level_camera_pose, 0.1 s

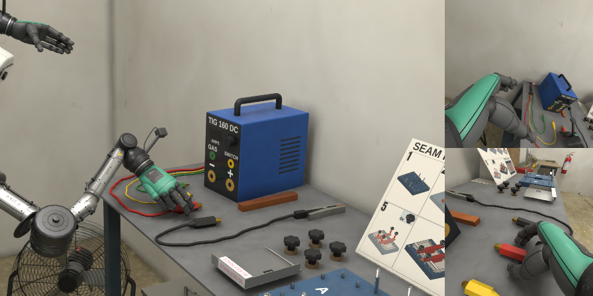R -79 646 1525, 50 84 21, 51 -9 -85, 45, tips 16 17 124, 24 77 125, 6 77 125, -10 40 67, -21 39 60. L -488 283 1856, 73 49 -47, -55 2 -83, 96, tips 15 12 123, 21 -106 124, 4 -106 125, -13 -107 122, -28 -104 102. Base. Camera 663, 1 30 95, 100 -4 0
R480661631550584521551491415045t500500500i500500500m500500500r500500500l500500500 L378571714573549453445502417096t500500500i500500500m500500500r500500500l500500500 B500500500

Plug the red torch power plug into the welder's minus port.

R480662631550584521551491415046t499499500r499500500
